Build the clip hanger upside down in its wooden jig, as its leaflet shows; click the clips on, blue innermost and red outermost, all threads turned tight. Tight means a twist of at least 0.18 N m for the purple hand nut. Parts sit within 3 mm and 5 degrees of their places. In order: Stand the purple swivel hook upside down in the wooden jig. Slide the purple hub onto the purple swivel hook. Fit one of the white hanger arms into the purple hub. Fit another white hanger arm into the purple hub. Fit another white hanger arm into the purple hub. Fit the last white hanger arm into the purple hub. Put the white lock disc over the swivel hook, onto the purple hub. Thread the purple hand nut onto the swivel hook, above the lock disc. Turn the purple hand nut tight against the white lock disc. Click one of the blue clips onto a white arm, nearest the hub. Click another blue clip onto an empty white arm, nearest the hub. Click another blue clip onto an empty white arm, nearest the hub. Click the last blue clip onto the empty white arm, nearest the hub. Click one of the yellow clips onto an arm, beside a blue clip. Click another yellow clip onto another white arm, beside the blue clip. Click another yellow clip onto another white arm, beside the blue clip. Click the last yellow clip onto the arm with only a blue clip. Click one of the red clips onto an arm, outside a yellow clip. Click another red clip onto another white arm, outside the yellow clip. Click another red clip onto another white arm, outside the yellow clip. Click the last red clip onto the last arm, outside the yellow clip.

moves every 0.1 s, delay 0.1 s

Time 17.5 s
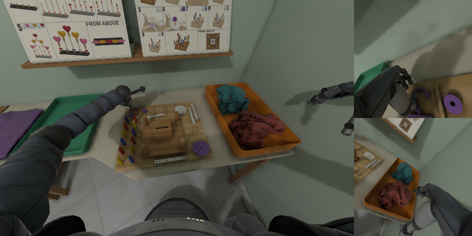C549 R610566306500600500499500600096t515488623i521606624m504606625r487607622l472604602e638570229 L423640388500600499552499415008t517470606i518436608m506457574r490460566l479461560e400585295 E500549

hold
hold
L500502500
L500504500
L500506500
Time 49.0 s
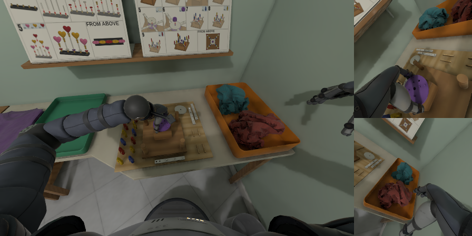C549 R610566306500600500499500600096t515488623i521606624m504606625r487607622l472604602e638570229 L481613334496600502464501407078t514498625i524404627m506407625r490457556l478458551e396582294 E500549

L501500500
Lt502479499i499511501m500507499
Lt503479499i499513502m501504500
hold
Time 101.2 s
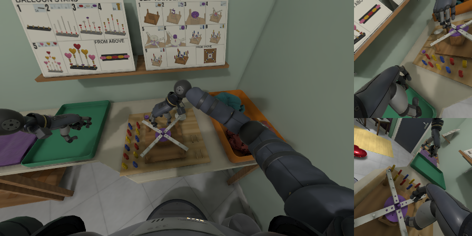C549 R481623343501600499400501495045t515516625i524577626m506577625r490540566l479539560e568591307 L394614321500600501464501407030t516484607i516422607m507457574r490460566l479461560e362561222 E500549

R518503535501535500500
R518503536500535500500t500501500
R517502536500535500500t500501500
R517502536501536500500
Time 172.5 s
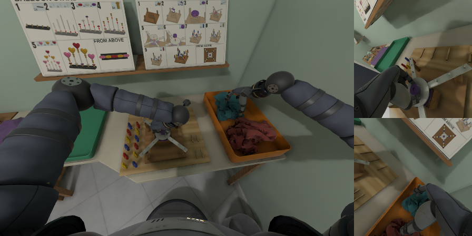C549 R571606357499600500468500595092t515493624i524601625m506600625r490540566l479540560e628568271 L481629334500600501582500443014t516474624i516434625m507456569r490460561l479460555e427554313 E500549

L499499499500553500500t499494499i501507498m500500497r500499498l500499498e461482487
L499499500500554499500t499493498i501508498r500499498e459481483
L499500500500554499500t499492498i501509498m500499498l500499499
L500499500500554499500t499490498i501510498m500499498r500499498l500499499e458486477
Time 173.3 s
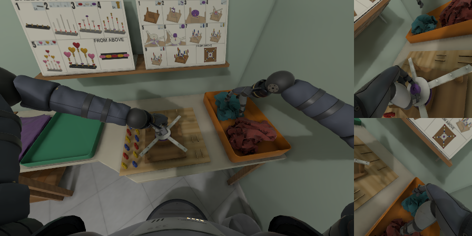C549 R571605357500600500468500595092t515493624i524601625m506600625r490540566l479540560e629568272 L481629335500600500450500413012t516472624i515434625m507455564r490458557l478458552e400538300 E500549

L500499501499515499500
L500499500499508499500e508489501
L500500500500507500500
L499500500500507500500e508491501
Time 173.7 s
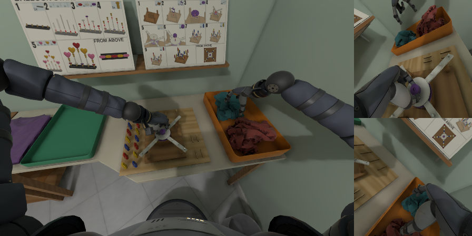C549 R571605357500600500468500595092t515493624i524601625m506600625r490540566l479540560e628568271 L480629335501600499420500439013t516472624i516435625m507455563r490458556l478458551e403529299 E500549

L500500500500507500500
L500500500500507500500e513488502
L499500500500507500500e508493501
L500500500500508500500e499501500
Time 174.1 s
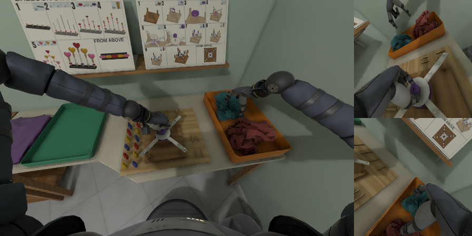C549 R571605357500600500468500595092t515493624i524601625m506600625r490540566l479540560e629568271 L481629335501600499414500449012t516472624i516434625m507455563r490458556l478458551e408525300 E500549

L501500500500511500500
L500500500500515500500
L499499500500518500500
L500500500500524500500e478551496
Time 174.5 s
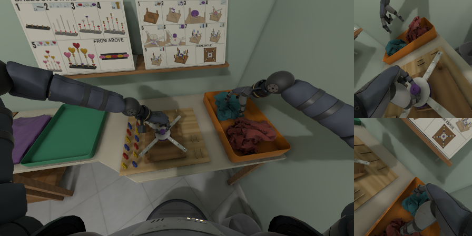C549 R571605357499600500468500595092t515493624i524601625m506600625r490540566l479540560e628568272 L481629335500600499407500464013t516473624i516435625m507455563r490458556l478458551e400534299 E500549

L501500500500531500500e486557498
L500499501500536499500
L499500501500543499500
L501500500500550500500
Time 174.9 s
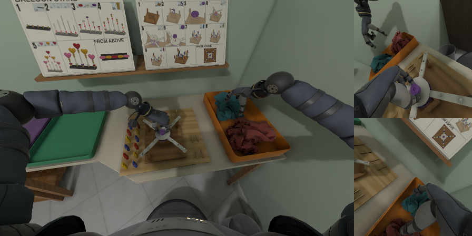C549 R571606357500600500468500595092t515493624i524601625m506600625r490540566l479540560e629569271 L481629335500600499400500506013t516473624i516435625m507455563r490458556l478458551e395556299 E500549

L501500500500554500500
L501499500500552500500e542507521
L501499500500534500500
hold
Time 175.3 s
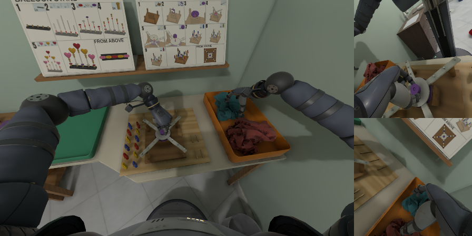C549 R571606357500600500468500595092t515493624i524601625m506600625r490540566l479540560e629568271 L481629335500600499432501573012t516472624i516434625m507455563r490458556l478458551e409563307 E500549

hold
hold
hold
hold
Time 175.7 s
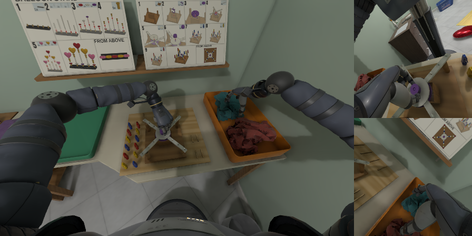C549 R571606357500600500468500595092t515493624i524601625m506600625r490540566l479540560e629568272 L481629335500600499441501580012t516472624i516434625m507455563r490458556l478458551e412563308 E500549

hold
L500500500500501500500t498490497
Lt499493498i501508498
Lt499498500i500502500
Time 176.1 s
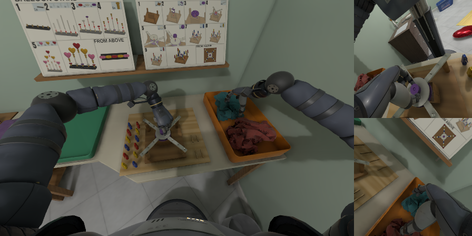C549 R571606357500600500468500595092t515493624i524601625m506600625r490540566l479540560e629568271 L481629335500600499441501581012t516472624i516434625m507455563r490458556l478458551e412563308 E500549

Lt500501500i500499500
Lt500502500i500498500
Lt500503500i500497500
Lt500505500i500496500m500500501
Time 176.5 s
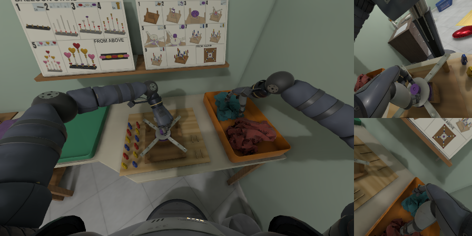C549 R571606357500600500468500595092t515493624i524601625m506600625r490540566l479540560e629568271 L481629335500600499441501581016t516474624i516432625m507455563r490458556l478458551e412563308 E500549

Lt500505500i500496500m500501505r500502503l500501501
Lm500501506r500502506l501502505
Lm499500506l500501504
Lt499501500m499500506l500500504
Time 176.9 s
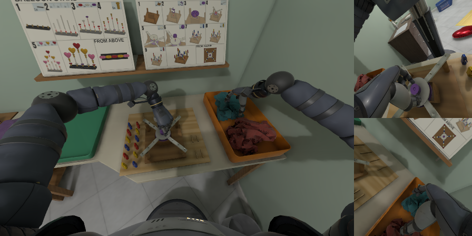C549 R571606357500600500468500595092t515493624i524601625m506600625r490540566l479540560e629568271 L481629335500600499441501581022t516479624i516428625m507456568r490460560l478460554e412563308 E500549

L500500500501495500500m500500505r500500502l501501504
L499500500501478500500i499499500m500500502r500500502e482496493
L498500500500462500500m500500502r500500502l501501503
L498500499500454500500r500500502
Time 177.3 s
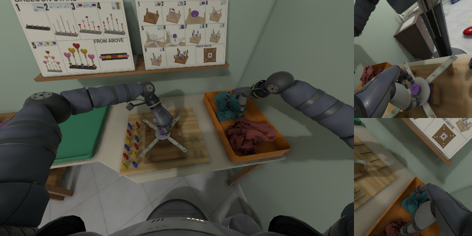C549 R571606357499600500468500595092t515493624i524601625m506600625r490540566l479540560e628569271 L481629335499600499425500566023t515480624i515427625m506456573r490460564l479461558e409562307 E500549

L498500499500453499500r500500502e465488480
L499499500500454499500
L500499500500457500500
L501500500500464500500e490474492
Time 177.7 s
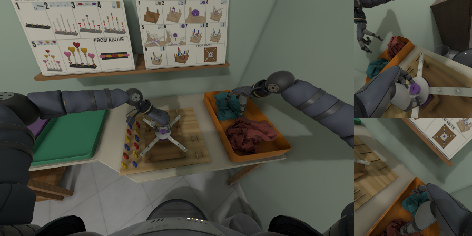C549 R571605357500600500468500595092t515493624i524601625m506600625r490540566l479540560e629568272 L480628335500600499400500503023t515480624i515426625m506457574r490460566l479461560e395556299 E500549

L500500499500472499500e500470498
L499500499500475500500e504472500
L499500499500476500500e500487498
L500500499500476500500e494507496
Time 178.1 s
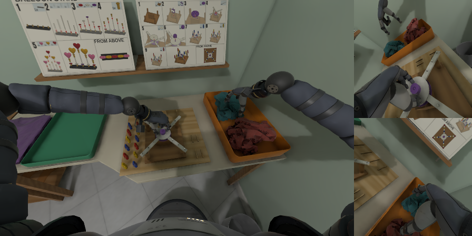C549 R571606357500600500468500595092t515493624i524601625m506600625r490540566l479540560e629568272 L480629335500600499408500461023t515480624i515426625m506457574r490460566l479461560e393545297 E500549

L500500500500476500500e490521495
L500499501501482500500
L500499501501491500500
L500500501500498500500
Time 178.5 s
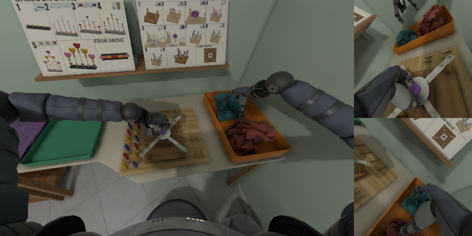C549 R571606357500600500467500595092t515493624i524601625m506600625r490540566l479540560e629568271 L481629335501600500423501436023t515480624i515426625m506457574r490460566l479461560e391551295 E500549

hold
hold
L500499500
L500492499
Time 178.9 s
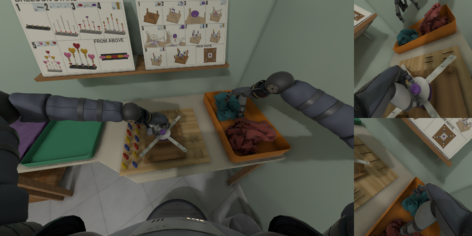C549 R571606357500600500468500595092t515493624i524601625m506600625r490540566l479540560e629568271 L480629335501600500423500436023t515480624i515426625m506457574r490460566l479461560e390551295 E500549

L500484500
L496480503500499500500
L491481508500497500500
L479489517500495500500
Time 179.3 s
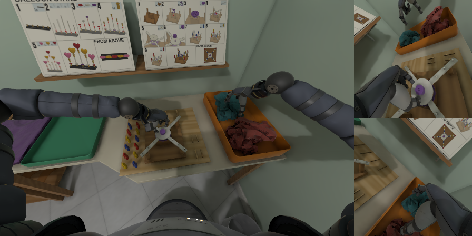C549 R571606357500600500468500595092t515493624i524601625m506600625r490540566l479540560e628569271 L479622336501600500424500435023t515480624i515426625m506457574r490460566l479461560e389548294 E500549

L467497526500492500500
L462501531500490500500
L462502531500490500500
L462502531500491501500
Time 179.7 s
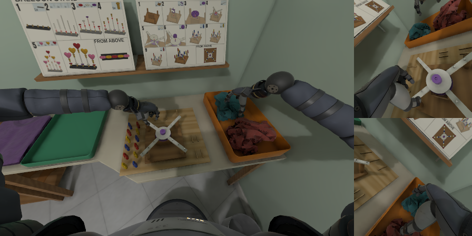C549 R571606357500600500468500595092t515493624i524601625m506600625r490540566l479540560e629568271 L465621347501600500433500426023t515480624i515426625m506457574r490460566l479461560e385547289 E500549

L465503529500491501500
L476510519
L489519509501497500500e501507502
Re500503500 L496521503e503506504
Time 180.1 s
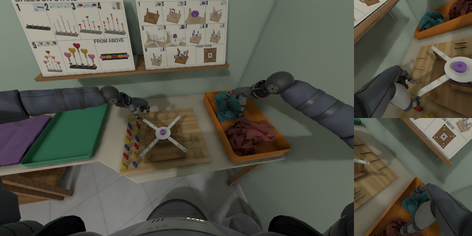C549 R571606357500600500468500595092t515493624i524601625m506600625r490540566l479540560e629569271 L453624357500600499441500420023t515480624i515426625m506457574r490460566l479461560e382549287 E500549

L499518500
L500515498
L499511498
L497506497
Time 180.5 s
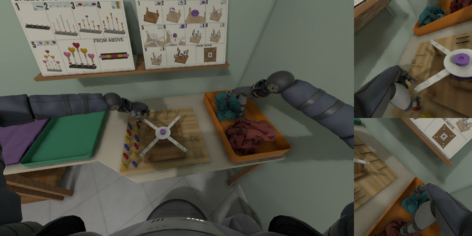C549 R571605357500600500468500595092t515493624i524601625m506600625r490540566l479540560e628569271 L452631357500600500441500419023t515480624i515426625m506457574r490460566l479461560e383551288 E500549

L496502495
L497500494
L497500494
L496500495
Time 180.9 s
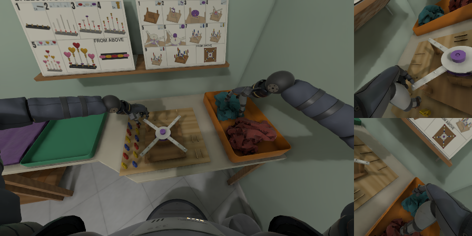C549 R571605357500600500468500595092t515493624i524601625m506600625r490540566l479540560e629569272 L451632355500600500441501419023t515480624i515426625m506457574r490460566l479461560e382552287 E500549

L496500495
hold
hold
L501500501
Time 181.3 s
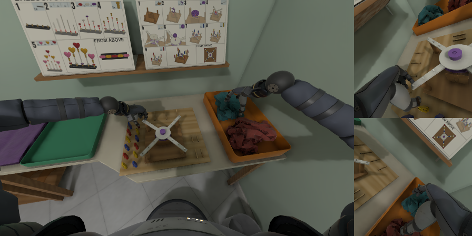C549 R571605357500600500468500595092t515493624i524601625m506600625r490540566l479540560e629569272 L450633353500600501441501419023t515480624i515426625m506457574r490460566l479461560e380552285 E500549

L501500502
L501500502
hold
hold
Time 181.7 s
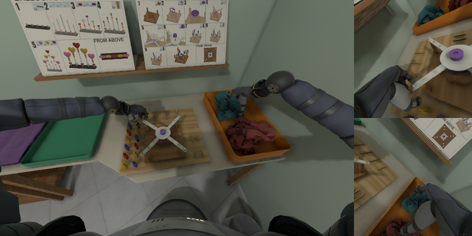C549 R571605357500600500468500595092t515493624i524601625m506600625r490540566l479540560e628569271 L450633354500600500441500419023t515480624i515426625m506457574r490460566l479461560e381552285 E500549

hold
L500491499
L500482499
L502473499
L506471496e499485497
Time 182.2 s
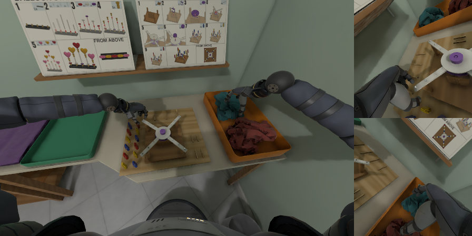C549 R571605357500600500468500595092t515493624i524601625m506600625r490540566l479540560e629569271 L450627354500600500441501419023t515480624i515426625m506457574r490460566l479461560e380551284 E500549

L520480485
L535492474
L542499469
L543501468
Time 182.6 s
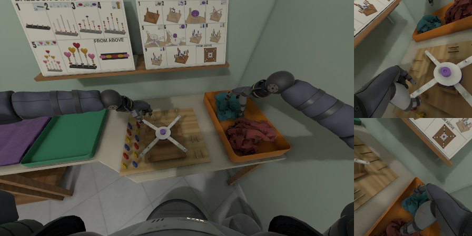C549 R571605357500600500468500595092t515493624i524601625m506600625r490540566l479540560e629569272 L461620346500600501441501419023t515480624i515426625m506457574r490460566l479461560e381547285 E500549

L543501469499500500500e520502520
L543501469e522501522
L543501468
L543501468
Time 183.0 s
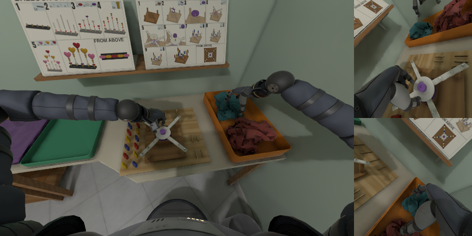C549 R571606357500600500468500595092t515493624i524601625m506600625r490540566l479540560e629569271 L480621333500600500441500419023t515480624i515426625m506457574r490460566l479461560e389548293 E500549

L542501468
L543501469e540507525
L543501469e545506524
L540502470e545506521
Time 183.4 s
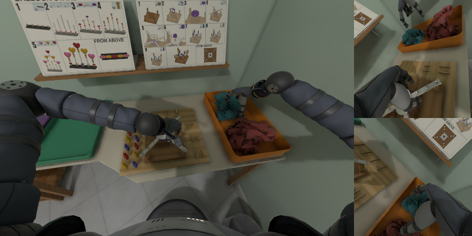C549 R571605357500600500468500595092t515493624i524601625m506600625r490540566l479540560e629568271 L499621319500600500442500419023t515480624i515426625m506457574r490460566l479461560e403551304 E500549

L528510478
L515518489
L504522496
L500520499
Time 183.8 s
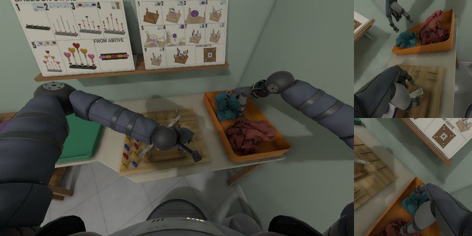C549 R571606357500600500468500595092t515493624i524601625m506600625r490540566l479540560e628569272 L509627311500600500441500419023t515480624i515426625m506457574r490460566l479461560e417556311 E500549

L500516501
L502511502
L503506504
L503502505
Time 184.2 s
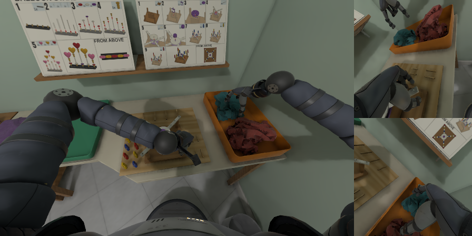C549 R571605357500600500468500595092t515493624i524601625m506600625r490540566l479540560e628569272 L510633312500600500441500419023t515480624i515426625m506457574r490460566l479461560e419562311 E500549

L503500505
L504499505
L504499506
L504500505
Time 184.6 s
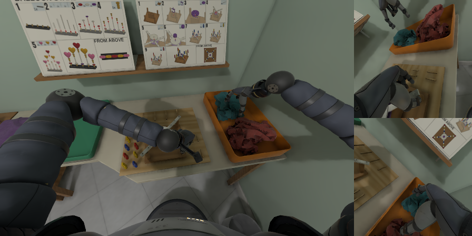C549 R571605357500600500468500595092t515493624i524601625m506600625r490540566l479540560e629569271 L511633314500600500441500419023t515480624i515426625m506457574r490460566l479461560e420562311 E500549

L502500503
Le501495501
L498499499
L498500497
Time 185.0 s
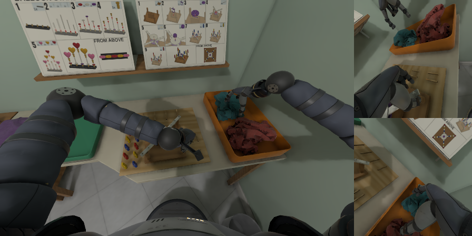C549 R571605357500600500468500595092t515493624i524601625m506600625r490540566l479540560e628569271 L512633315500600500441500419023t515480624i515426625m506457574r490460566l479461560e421561311 E500549

hold
hold
hold
L500491500
L499482500
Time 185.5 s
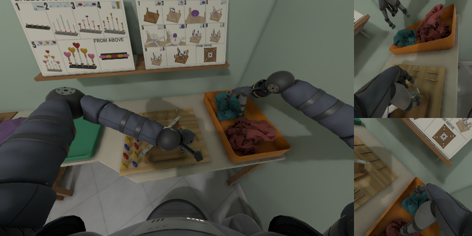C549 R571605357500600500468500595092t515493624i524601625m506600625r490540566l479540560e628569271 L512633315500600500441500419023t515480624i515426625m506457574r490460566l479461560e421561311 E500549

L493478504500502500500
L485479509500504501500
L472483518500506500500
L461488525500509500500e454481479
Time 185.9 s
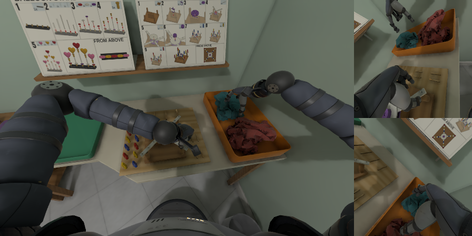C549 R571605357499600500468500595092t515493624i524601625m506600625r490540566l479540560e628569272 L508625317500600500439500421023t515480624i515426625m506457574r490460566l479461560e416555310 E500549

L455491528500510500500e455478475
L456491528500510500500e460481474
L459495527500509500500e467488476
L465501523500508500500e477492481
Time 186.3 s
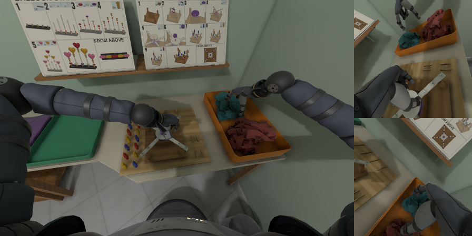C549 R571605357500600500467500595092t515493624i524601625m506600625r490540566l479540560e629569271 L491620328500600500429500430023t515480624i515426625m506457574r490460566l479461560e397547300 E500549

L478510514500505500500
L492518505
L499521501
L501517500
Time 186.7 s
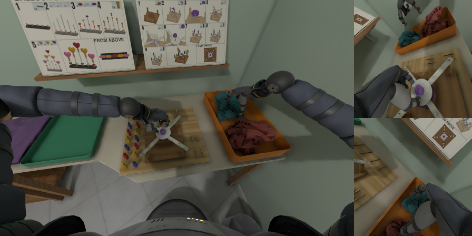C549 R571605357500600500468500595092t515493624i524601625m506600625r490540566l479540560e629569271 L480624334500600500424500436023t515480624i515426625m506457574r490460566l479461560e391546295 E500549

L501509499
L500503499
hold
hold
